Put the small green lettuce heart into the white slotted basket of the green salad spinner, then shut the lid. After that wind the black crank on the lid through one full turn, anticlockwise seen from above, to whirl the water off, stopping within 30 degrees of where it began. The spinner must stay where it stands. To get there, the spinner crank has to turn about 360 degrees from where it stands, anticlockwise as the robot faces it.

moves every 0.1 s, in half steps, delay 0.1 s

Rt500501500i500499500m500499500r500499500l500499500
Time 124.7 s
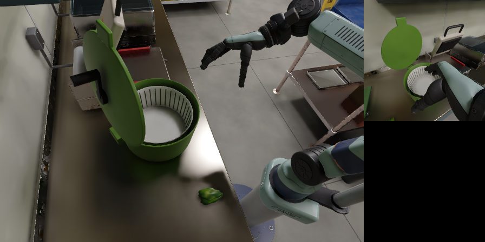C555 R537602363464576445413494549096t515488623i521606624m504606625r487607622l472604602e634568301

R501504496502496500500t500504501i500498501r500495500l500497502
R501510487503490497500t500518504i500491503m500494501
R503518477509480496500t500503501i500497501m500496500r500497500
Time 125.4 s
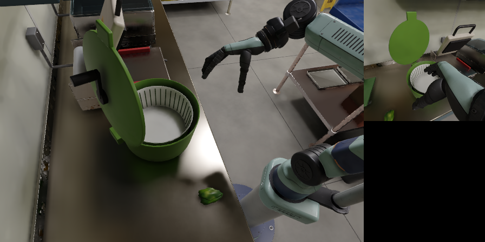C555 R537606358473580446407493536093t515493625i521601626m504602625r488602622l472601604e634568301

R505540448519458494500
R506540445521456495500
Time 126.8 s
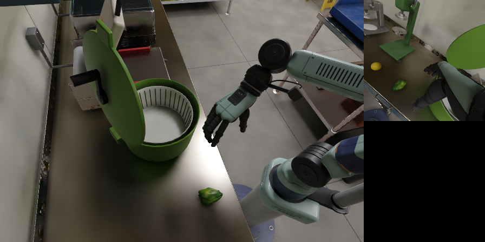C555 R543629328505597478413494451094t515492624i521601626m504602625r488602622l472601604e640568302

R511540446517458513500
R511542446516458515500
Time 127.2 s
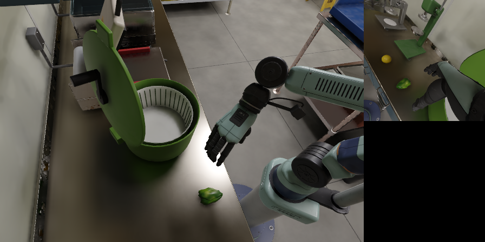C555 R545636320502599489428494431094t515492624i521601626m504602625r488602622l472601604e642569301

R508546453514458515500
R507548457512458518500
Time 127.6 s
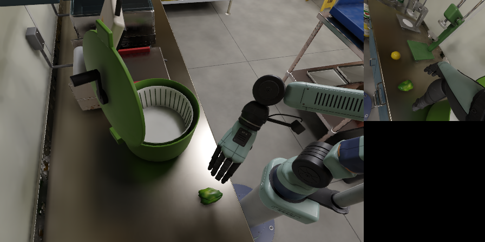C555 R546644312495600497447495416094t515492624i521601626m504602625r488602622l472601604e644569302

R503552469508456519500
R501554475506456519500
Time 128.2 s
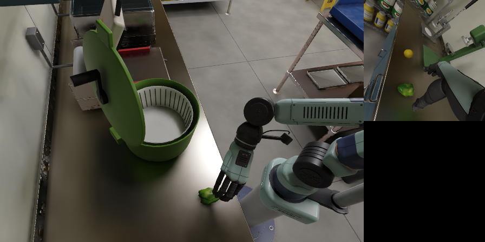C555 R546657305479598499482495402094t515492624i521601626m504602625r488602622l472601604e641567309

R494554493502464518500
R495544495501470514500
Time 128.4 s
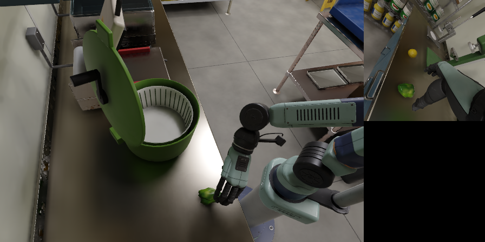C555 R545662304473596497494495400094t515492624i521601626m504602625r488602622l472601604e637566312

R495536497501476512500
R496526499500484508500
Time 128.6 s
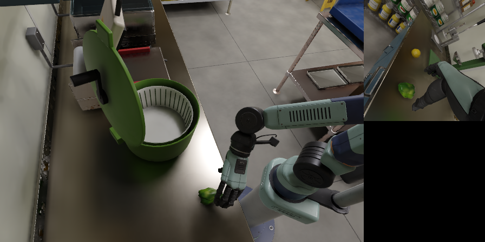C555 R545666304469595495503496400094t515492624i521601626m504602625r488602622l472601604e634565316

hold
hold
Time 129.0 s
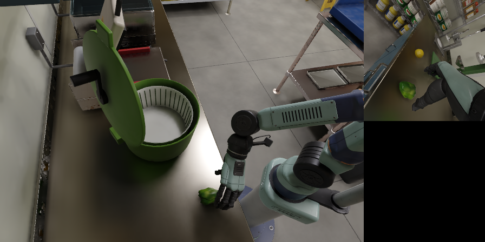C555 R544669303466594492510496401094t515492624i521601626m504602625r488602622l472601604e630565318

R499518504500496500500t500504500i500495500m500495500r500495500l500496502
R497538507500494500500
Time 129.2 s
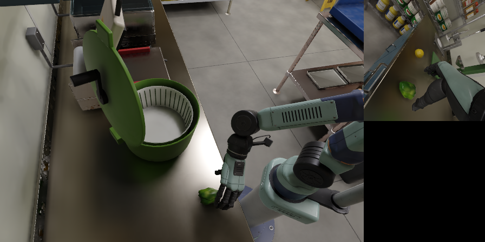C555 R544669303466594493510496401094t515492624i521601626m504602625r488602622l472601604e630565318

R494562510500490500500t500504500m500495500r500495500
R492574508500488500500t500504500i500497500m500495500r500495500l500497501
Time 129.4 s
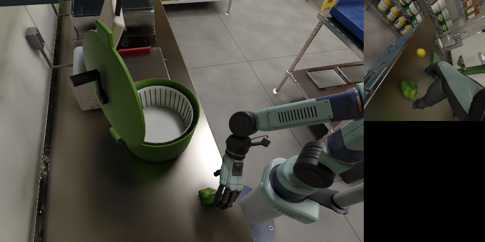C555 R544673304467594492512496401086t515496625i521596626m504597625r488598622l472598606e628565320

R489576505500488500500t500504500i500496500m500495500r500495500
R490570500500490500500t500504500m500495500r500495500
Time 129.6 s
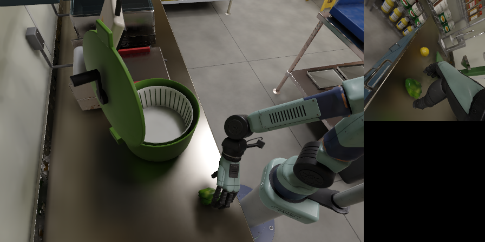C555 R543679305467594491516496401081t515498625i521595626m504595625r488595622l472596606e622565325

R491558498500492500500t500503500i500496500m500495500r500495500l501491503
R493544497500494500500t500503500i500496500m500495500r500495500l501487503
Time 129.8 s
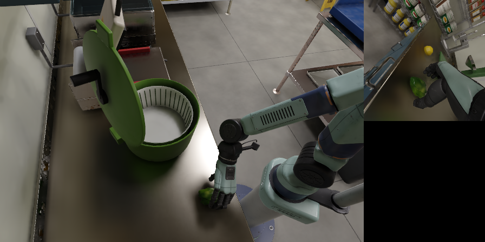C555 R542685305467594490519496402076t515501625i521592626m504592625r488592622l472595607e616566330

R496526499t500503500i500496500m500495500r500495500
Rt500503500i500496500m500495500r500495500
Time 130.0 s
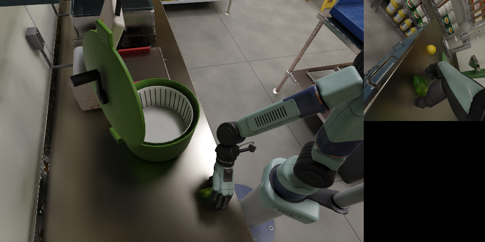C555 R542688305467594489520496402072t515502625i521590626m504588625r488588622l473585609e611567333

R498504500t500503500i500496500m500495500r500495500l500496500
Rt500503500i500496500m500495500r500495500
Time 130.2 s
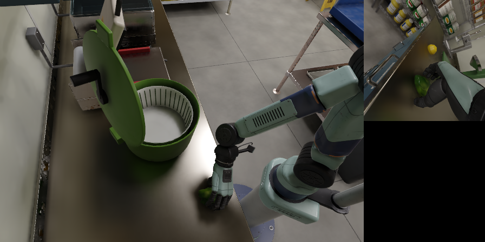C555 R541689304467594489521496402067t515504625i521587626m504585625r488585622l473582610e609567334

Rt500503500i500496500m500495500r500495500l500497500
Rt500504500i500496500m500495500r500495500l500497500
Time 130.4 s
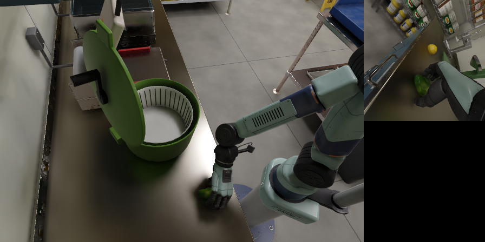C555 R541689305467594489521496402063t515506625i521585626m504582625r488582622l473580610e609567335

Rt500504500i500496500m500495500r500495500l500497500
Rt500504500i500495500m500495500r500495500l500497500
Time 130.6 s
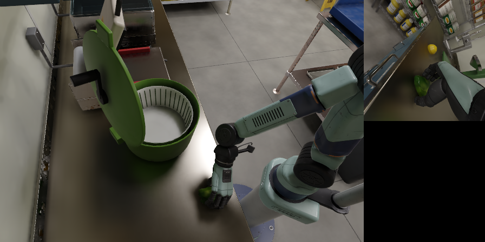C555 R541689305467594489521496402058t515508625i521583626m504580625r488579622l473578610e609567335

Rt500504500i500495500m500495500r500495500l500497500
Rt500504500i500495500m500495500r500495500l500496500
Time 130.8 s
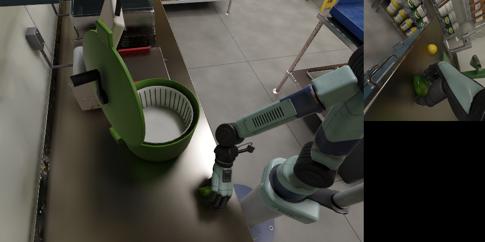C555 R541689305467594489521496402053t515510625i521580626m504577625r488576622l473576610e609567335

Rt500500499i500494500m500499500r500495500
Ri500494500r500501500l500496500
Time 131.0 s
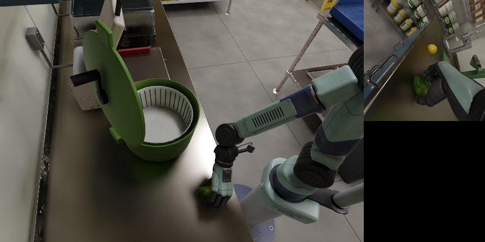C555 R541689305467594489521496402050t515510625i521577626m504575626r488574622l473574610e609567335

Ri500497500m500501500r500501500l500496500
Rt500507500m500498499r500499500l500498500
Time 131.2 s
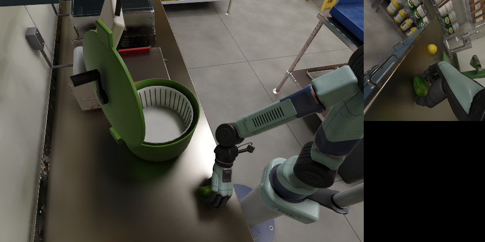C555 R541689305467594489521496402051t515509624i521574626m504575626r488574622l473572610e609567335

Rt500513500i500497499m500496499r500499500
Rt501515499i500495499r500498500
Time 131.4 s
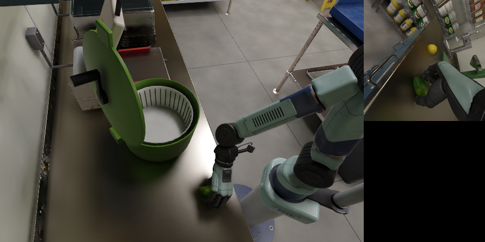C555 R541689305467594489521496402049t515510624i521575626m504574625r488573622l473570610e609567335

Rr500498499
Rt500513499i500492499m500495499r500497499l500499500
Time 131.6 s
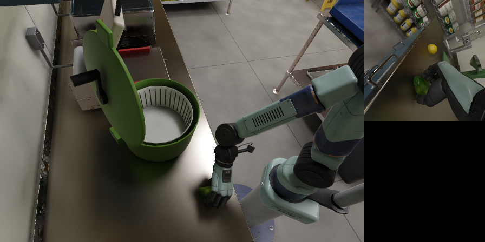C555 R541689305467594489521496402047t516513624i521575626m504574625r488573622l473571610e609567335

R500490500m500494499
R498472502500504498500r500498500
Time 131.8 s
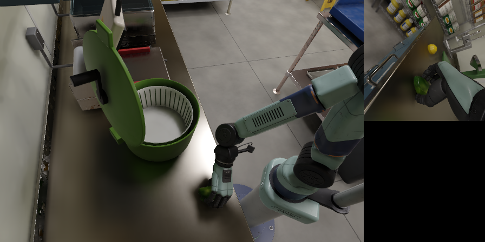C555 R541689305467594489521496402045t516513624i521574626m504573625r488573621l473570610e609567335

R495444505500510498500
R492414508499516496500
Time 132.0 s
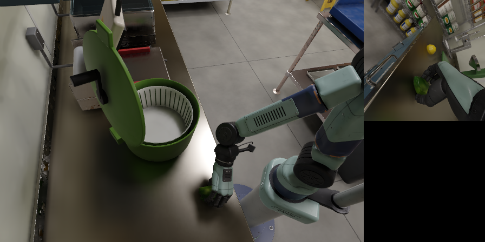C555 R541687305468594489520495402045t516513624i521573626m504572625r488572621l473570610e610567334

R487390515501522494500
R479376525501524494500
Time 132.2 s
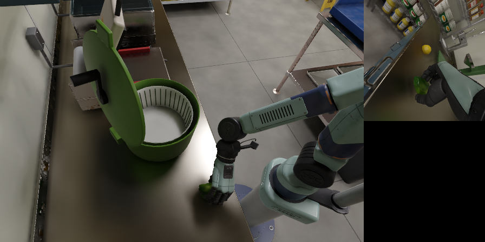C555 R540679306468594491515495401045t516513624i521573626m504572625r488572622l473570610e616566330

R469374538500526492500
R460378550498528492500
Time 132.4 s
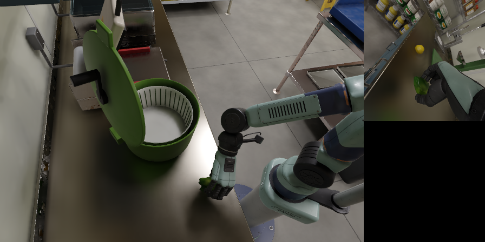C555 R539669308469595493508495400045t516513624i521573626m504572625r488572622l473570610e623565324

R450386562498528492500
R442394572499528494500
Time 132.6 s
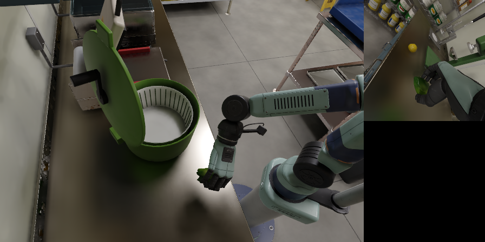C555 R535659312471596495500495400045t516513624i521573626m504572625r488572622l473570610e627565321

R434406582501528494500
R428418590501528494500
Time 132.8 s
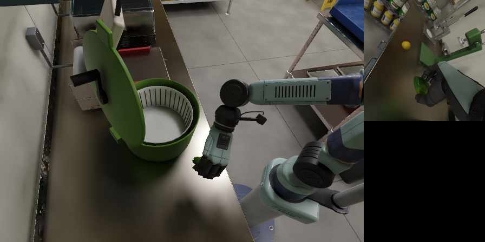C555 R530651318473596497492495400045t516513624i521573626m504572625r488572622l473570610e627565321

R421432597500528492500
R416446601500528492500
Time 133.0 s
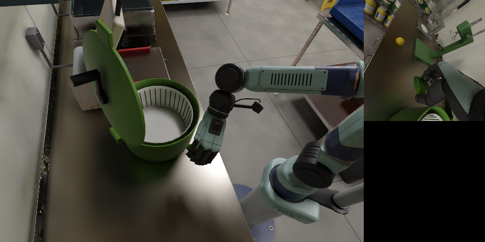C555 R524644325474597499484495401045t516513624i521573626m504572625r488572622l473570610e625565323

R412464603501528494500
R409478606501528494500e431516577
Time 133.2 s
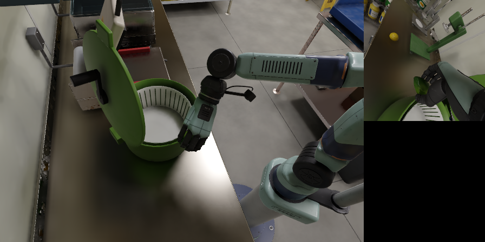C555 R517640334477597501476495403045t516513624i521573626m504572625r488572622l473570610e620565327

R407488609499526494500
R405492609499526494500
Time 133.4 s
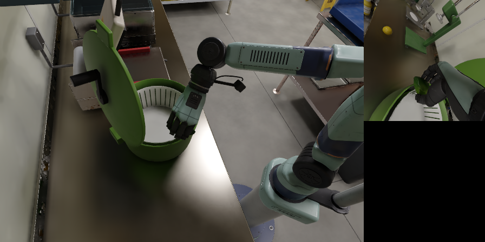C555 R510638342479598503468496405045t516513624i521573626m504572625r488572622l473570610e614566333

R407498609499526494500
R407504607501528494500
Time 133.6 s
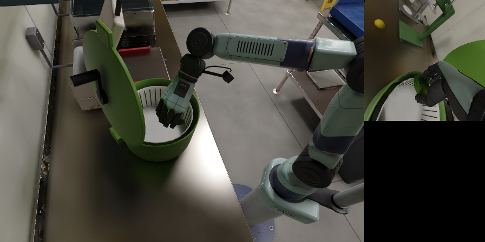C555 R502637351481598504461496408045t516513624i521573626m504572625r488572622l473570610e608568340

R414526601501526496500
R423558587501522496500
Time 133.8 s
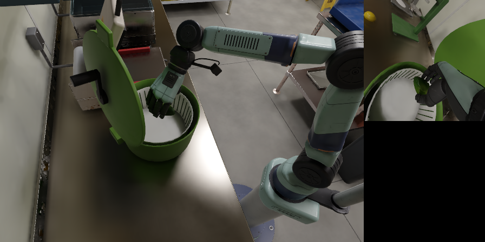C555 R495638360484599505454497411045t516513624i521573626m504572625r488572622l473570610e601571346

R441590564502516498500
R464618539
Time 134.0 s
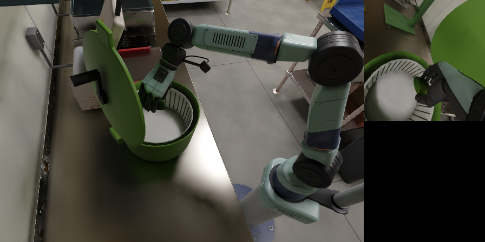C555 R488643367485599506449498414045t516513624i521573626m504572625r488572622l473570610e594575351

R480630519
R491634506
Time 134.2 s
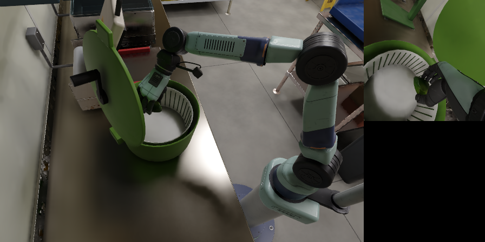C555 R485652370486599507447498415045t516513624i521573626m504572625r488572622l473570610e590578355

R494624501
R498608500
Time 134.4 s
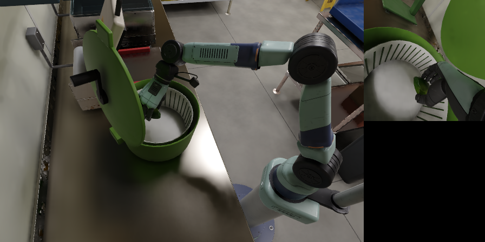C555 R484663370486599507447498416045t516513624i521573626m504572625r488572622l473570610e587581358

R498586500
R498564500t499512499r500498500
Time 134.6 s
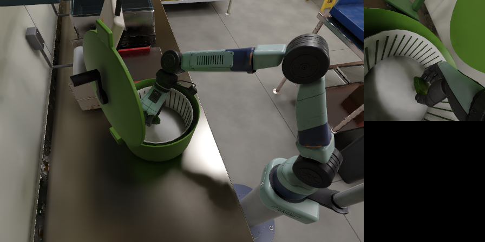C555 R484672371486599507447498415045t516513624i521573626m504572625r488572622l473570610e585583360

R500542500
R500522500
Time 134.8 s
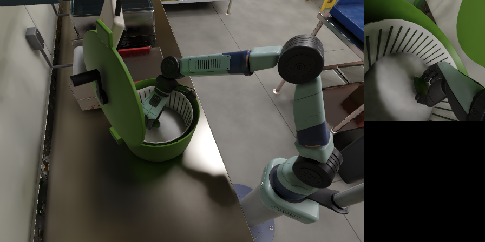C555 R484677371486599507447498415045t515513624i521573626m504572625r488572622l473570610e583585362

hold
R500504500
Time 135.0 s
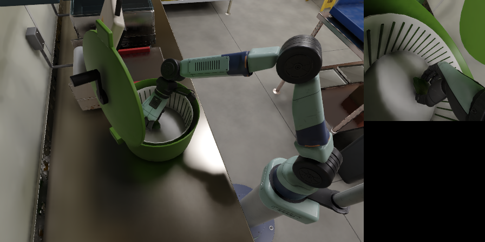C555 R484679371486599507447498416045t515513624i521573626m504572625r487571622l473570610e583585362

hold
hold
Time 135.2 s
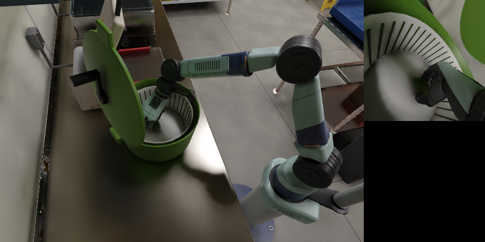C555 R484679371485599507447498416044t515513624i521573626m504572625r488571622l473570610e583585362

Rt500510499i500495499m500498500
Rt500503500i500498500m500499500r500499500
Rt500499500i500501500m500501500r500501500l500501500
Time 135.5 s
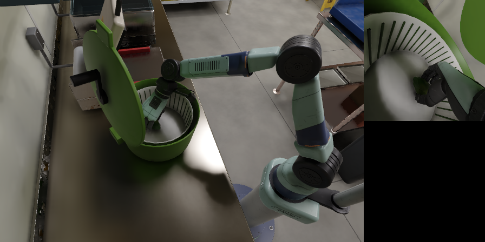C555 R484679371485599507447498415045t515513624i521573626m504572625r487571622l473570610e583585363

Rt500497500i500503500m500503500r500504500l500504500
Rt500495500i500505500m500505500r500506500l500506500
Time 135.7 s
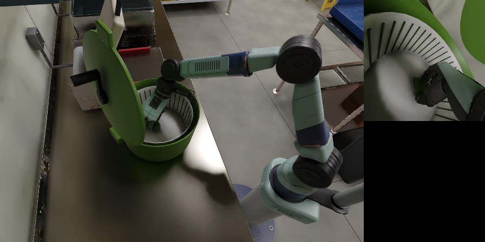C555 R484679371485599507447498415046t515511625i521573626m504573625r487572622l473570610e583585363

Rt500485499i500520499m500520500r500516501l499523498
Rt500482499i500523499m500521500r500522500l499526496
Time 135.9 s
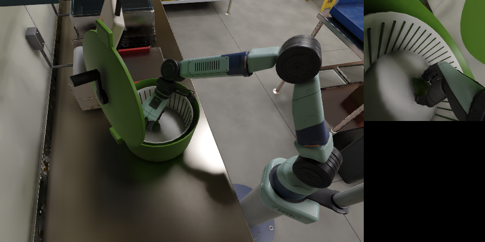C555 R484679371486599507447498415051t515510625i521576626m504575625r487575622l472573610e583585363

Rt500489500m500519500l500520495
Ri500507500r500512499
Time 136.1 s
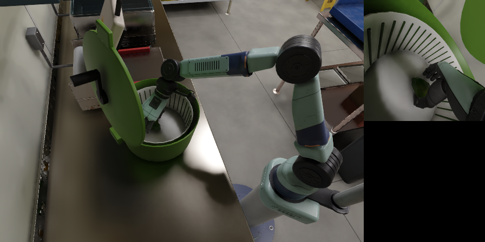C555 R484679371486599507447498415077t515498624i521591626m504590626r487587623l471591608e583585363

hold
R500496500t500501500
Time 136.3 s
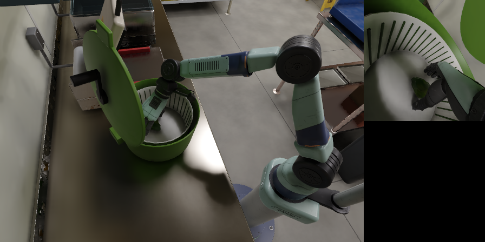C555 R484679371486599507447498415089t515494624i521599625m504598625r487597622l472597606e583585363

R502480500498500500500
R504456499497502503500
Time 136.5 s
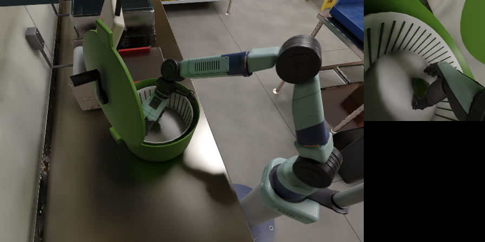C555 R484679371486599507447498415089t515495625i521598625m504598625r487599622l473597606e583585362

R506426499493504506500
R508400500492504508500
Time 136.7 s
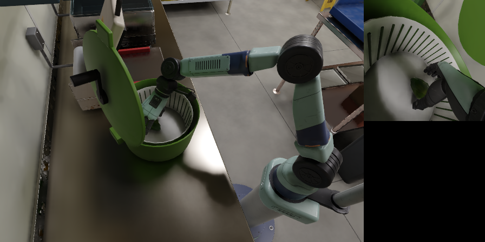C555 R484677371485599506446497416088t515495624i521598625m504599625r487599622l473597606e584585362

R510382500490504508500
R510372500490506508500e541468471
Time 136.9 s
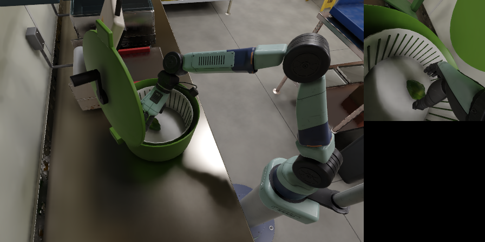C555 R485669370483599504445494416088t515495624i521598625m504599625r487599622l473597606e587582361

R510370500486506511500e541470471
R510370500483508514500
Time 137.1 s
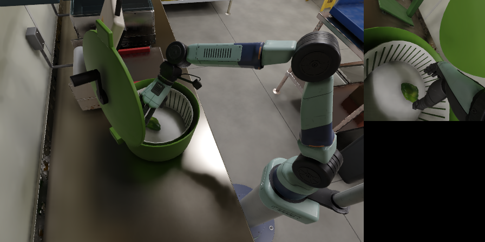C555 R485659370481598502445491417088t515495624i521598625m504599625r487599622l473597606e590580359

R508372498477510517500
R507376496472514523500
